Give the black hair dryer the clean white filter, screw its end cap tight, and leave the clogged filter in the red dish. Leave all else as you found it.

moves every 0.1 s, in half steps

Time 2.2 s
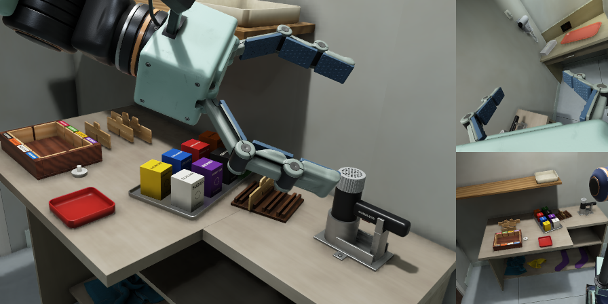C524 R528533346595530488476541412138e401476301

hold
B503499504
B510498514
B521496528
B531495542
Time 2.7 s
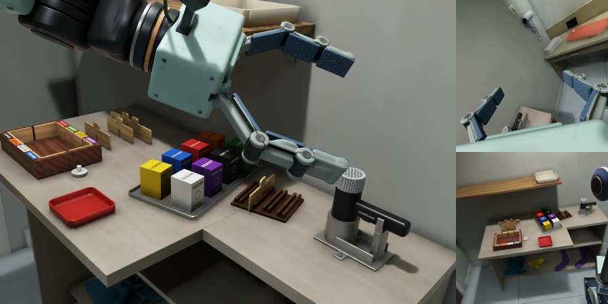C524 R531533354595530494481541411138e405476302

B540494554
B546493563
B550493568
B554493572
B554493572
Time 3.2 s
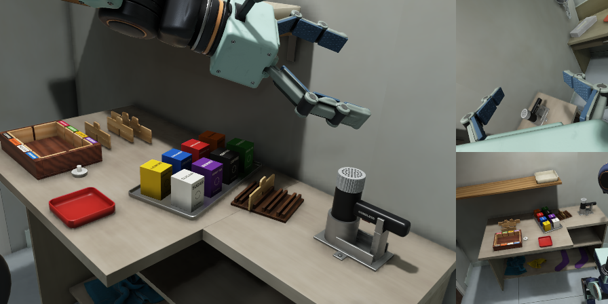C524 R542533392594530518504541409138e431476310

B552493571
B547493565
B542493558
B535494548
B526496536
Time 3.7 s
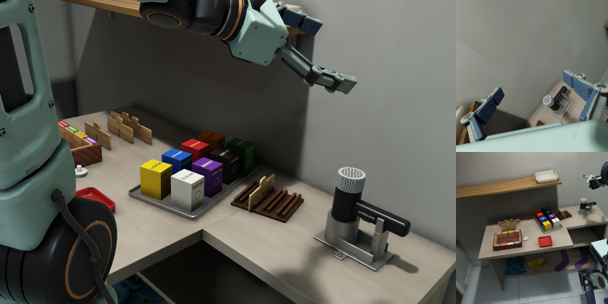C524 R543533427588530538524541412138e454476323

B516498522
hold
hold
R500502500500500503460 B500500500
R508516507497502512460
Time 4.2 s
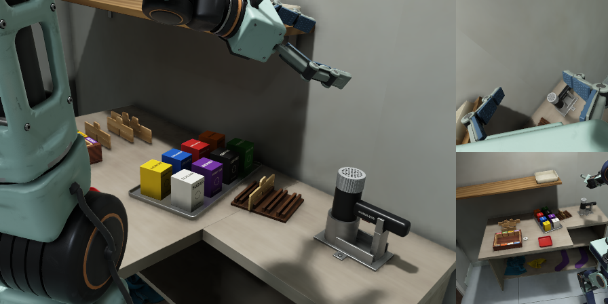C524 R542533431586532540525542413134e458476326

R518532514494502522460
R522542516493502530461
R521546519492504536500
R523548521492504536500
R523548521490504534500
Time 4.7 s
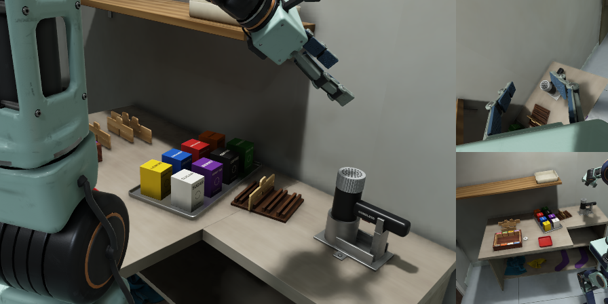C524 R548545436574559534510540409090e462475336

R521548519492504536500
R520548520490506537500
R521546519489506536500
R521546519489506536500
R521546519490506534500
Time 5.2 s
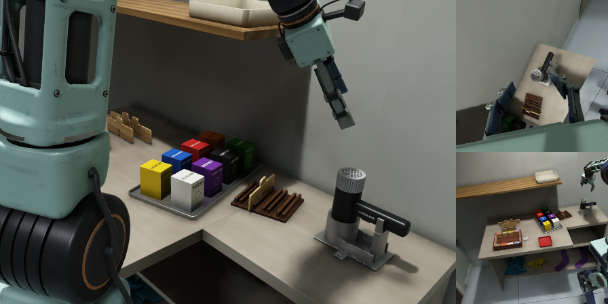C524 R555558442551583523492531405090e469476355

R520546520490506534500
R521548522489506536500
R521548522488506534500
R520546520489506533500
R520546520489508533500
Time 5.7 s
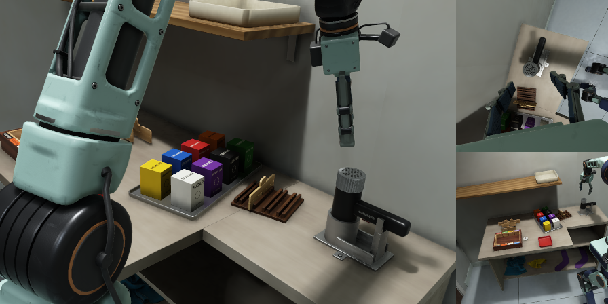C524 R560571447522597510478515404090e483485375

R523546521488508534500
R523546521487508532500
R523542518489506523500
R519538516493508515500
R513522511498528507500
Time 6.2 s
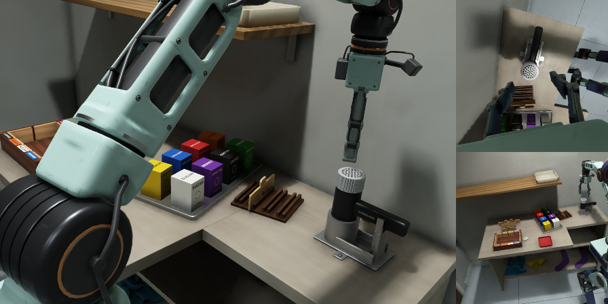C524 R566582452500600500468500405090e502502391

R505508504501554502500
R500498500502580499500
R500500500500598497500
R500502503499608498500
R498502501500610500500
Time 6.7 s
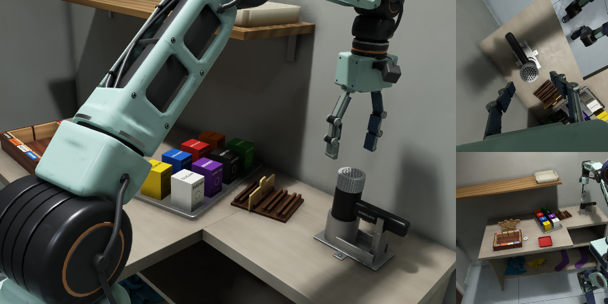C524 R566583453500600500408500462090e501504394

R502502499500608500500e484506519
R502502499499608498500
R498502501499608498500
R500500500500610500500
R502500499500606500500
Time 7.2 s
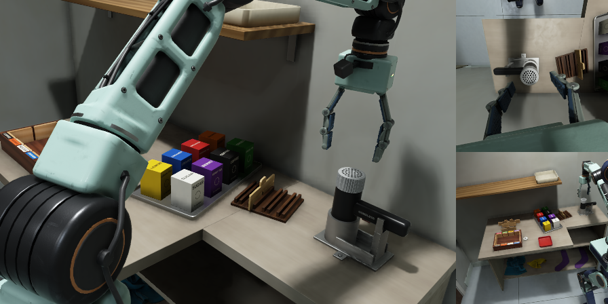C524 R566583452500600500420500560090e497506399

R500502500500606500500
R498502501500608500500
R500502500500608500500e487514519
R500502500499608498500
R500502500499608498500
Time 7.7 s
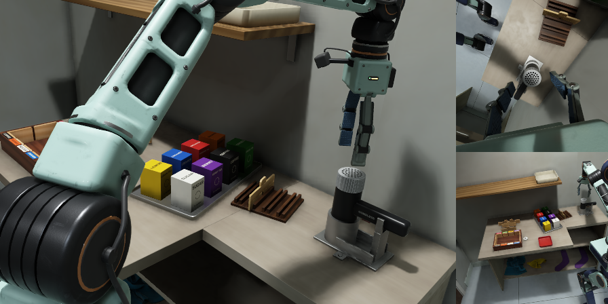C524 R566583453500600500510500600090e493509403

R502500499500608500500
R500502500500608500500
R500502500500608500500
R500502500500608500500
R502502499500610500500e489518518
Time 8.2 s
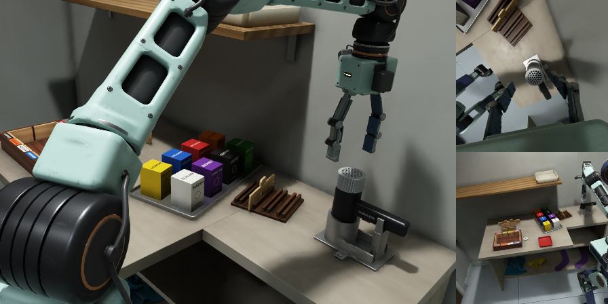C524 R566584452500600500591500542090e491512407

R500502500500608500500
R498502501499606498500
R500500500499604498500
R500500500500580500500
R502502499500552500500
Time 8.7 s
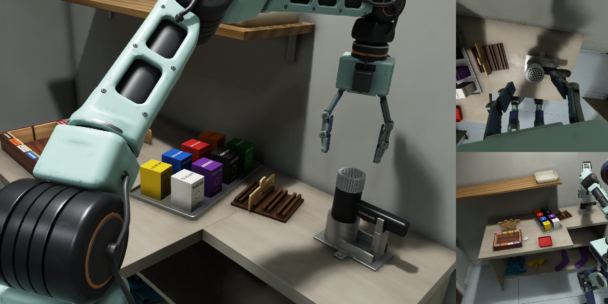C524 R566584453500600500591500458090e489515410

R502502499500524500500
hold
R500498500500500500500
hold
R500502500500502500500
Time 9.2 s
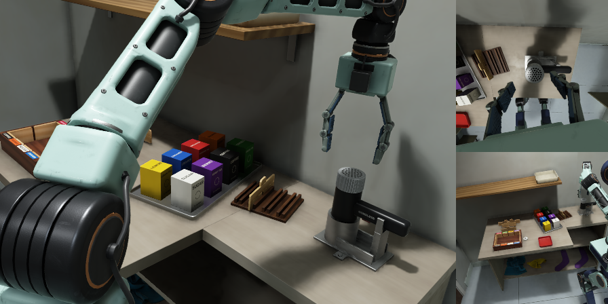C524 R566584453500600500588500452090e489516411

R504512499500510500500
R507524500500520500500
R509530498500528500500
R506532498502530499480
R504532499502530499500
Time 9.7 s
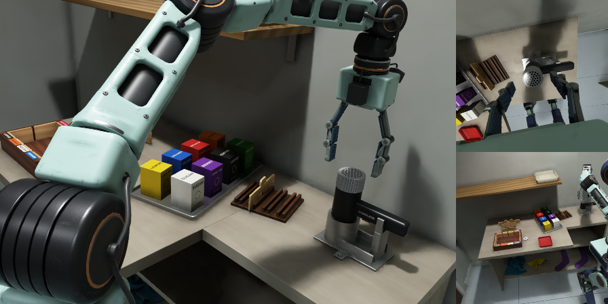C524 R568591452500600501575500433085e489518412

R503532500502528499500e493518515
R501532502500518500500
R500528500500508500500
R500516500500504500500
hold
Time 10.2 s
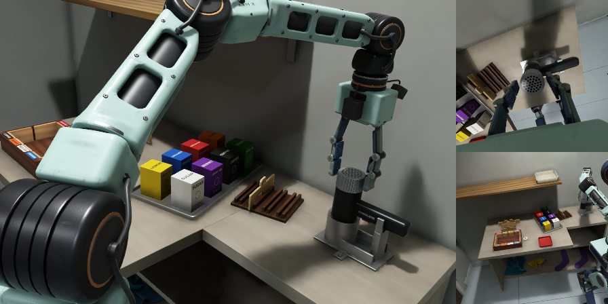C524 R568598452500600501566501425070e488522415

hold
R500500500500500500460
R500500500500500500460
R500500500500500500460
R500500500500500500460
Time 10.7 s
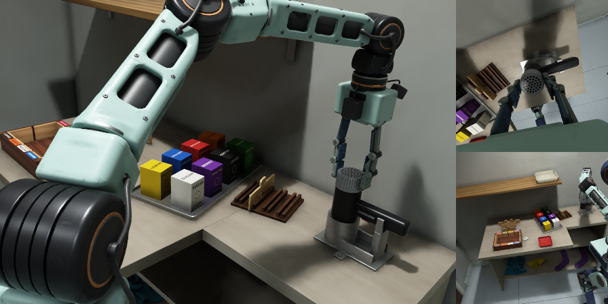C524 R568598452500600501566500425055e488522415

R500500500500500500490
R500500500500500500490
R500500500500500500490
hold
hold
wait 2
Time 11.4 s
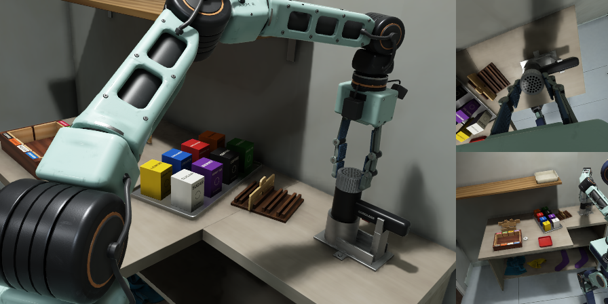C524 R568598452500600501566501425054e488522415

R500500500500470500500
R500500500499438498500
R500500500499414498500
R500500500499400498500
R501500502499392498500e504486489
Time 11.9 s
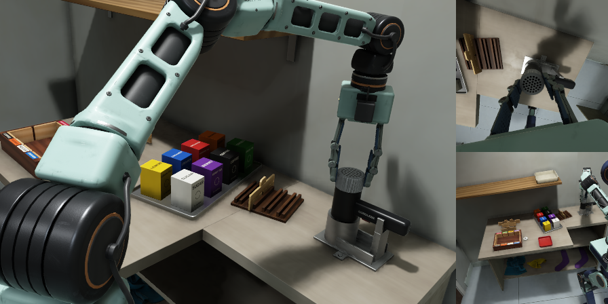C524 R568598452500600501599500484054e490519412

R501500502500390497500
R503500500500392497500
R503500500500390497500
R503500500500392497500
R501500502500392497500e505486486
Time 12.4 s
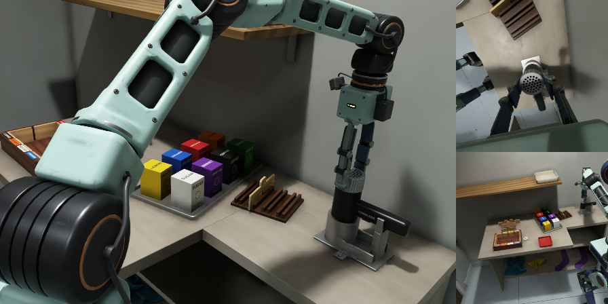C524 R568597452500600500564500577054e493515408

R501500502503392498500
R501500502503392498500
R501500502503392498500
R502502503502392499500e507488485
R501502502502392499500
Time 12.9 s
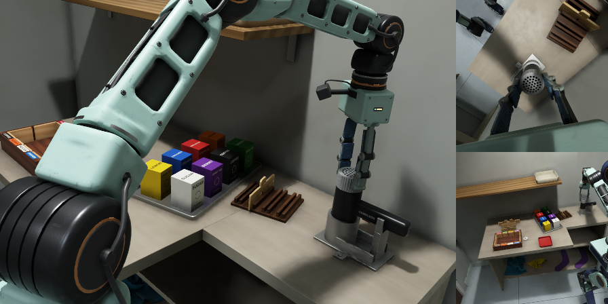C524 R568597452500600500468500595054e496511404

R500502503502390499500
R500502503502390499500
R500502503503392500500
R500502503503392500500
R500502503503392500500e511490484
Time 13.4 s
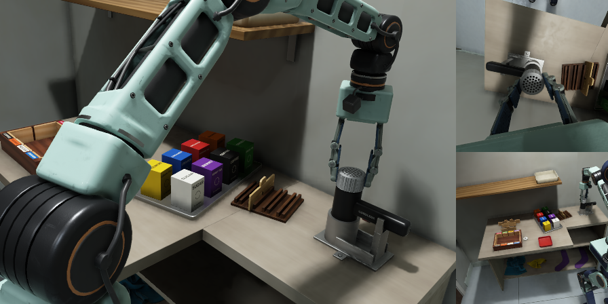C524 R568597452501600500402501521054e500508399

R500502503501390502500
R500502503501390502500
R498502501501390502500
R498502501501390502500
R498502501501392502500
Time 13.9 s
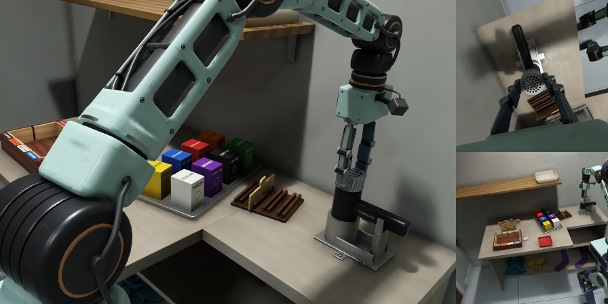C524 R568597452501600501432502426054e504506395

R498502501501392502500
R498502501500392500500
R498502501498396501500e512502489
R498502501498416501500
R497502500500442500519
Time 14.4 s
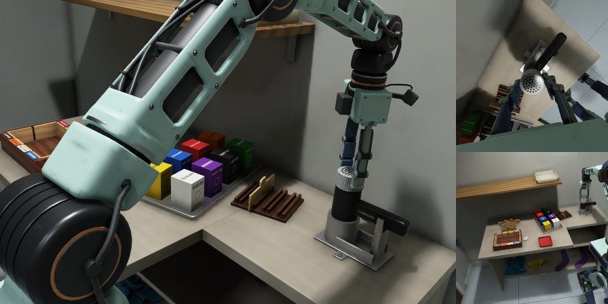C524 R568597452501600501515501401054e508506391

R497502500500470500500
hold
hold
hold
hold
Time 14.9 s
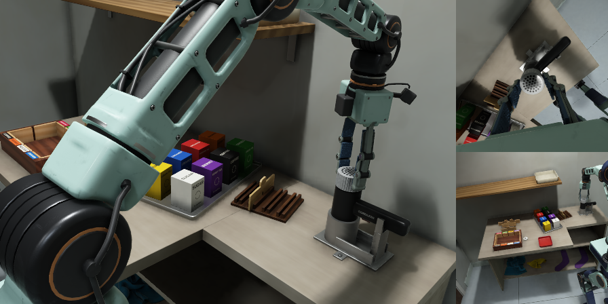C524 R568597452501600501523501403061e508506390

hold
hold
R502500499500504500500
R502500499500528500500
R500500500501558502500
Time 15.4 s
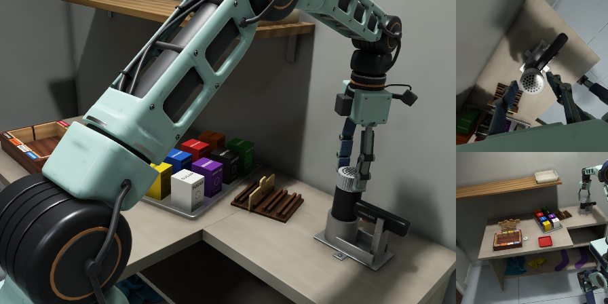C524 R568597452501600501508501400073e508506390

R500500500501584502500
R500500500500600500500
R500500500500606500500
R500500500500610500500
R500500500501610502500e481506521
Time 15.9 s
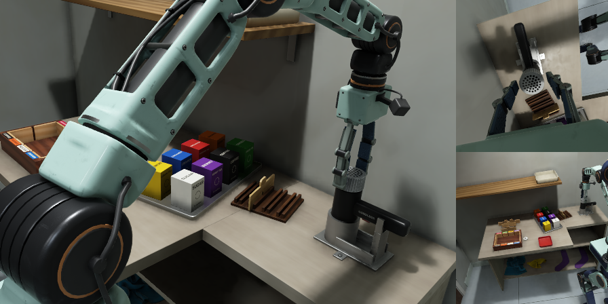C524 R568597452501600501423502437073e504506394

R500500500501608502500
R500500500500608500500
R502500499500606500500
R500500500501610502500
R500500500501608502500
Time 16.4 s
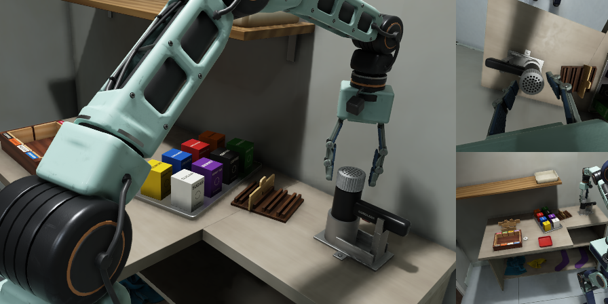C524 R568597452501600502406500534073e500508398

R500500500500608500500
R500500500498608501500
R500500500501610502500e485514523
R501500502501606502500
R498498501500608500500
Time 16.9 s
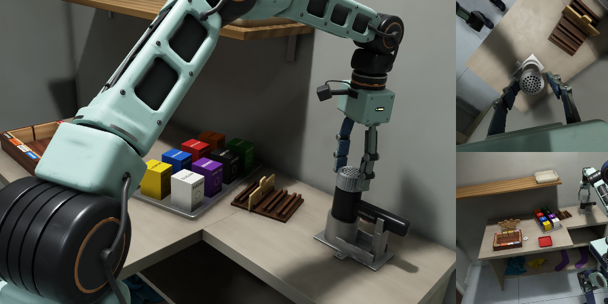C524 R568597452501600501479499598073e496511404

R500500500500608500500
R500500500500610500500
R502500499500608500500
R500500500501608502500
R500500500501608502500e487518519
